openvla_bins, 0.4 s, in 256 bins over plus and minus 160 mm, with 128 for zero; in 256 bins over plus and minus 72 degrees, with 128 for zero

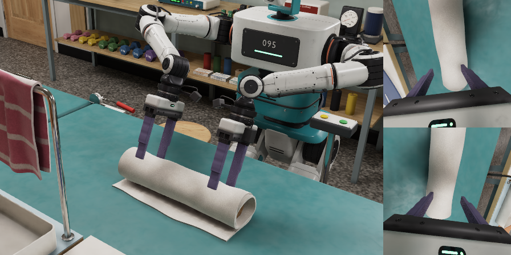R -115 77 1344, -28 96 9, -52 -7 -85, 88. L 79 144 1221, -27 96 9, 52 7 85, 88. Base. Camera 775, 2 -89 -45

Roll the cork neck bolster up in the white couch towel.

101 131 87 122 126 131 142 101 131 88 122 126 132 142 128 128 128
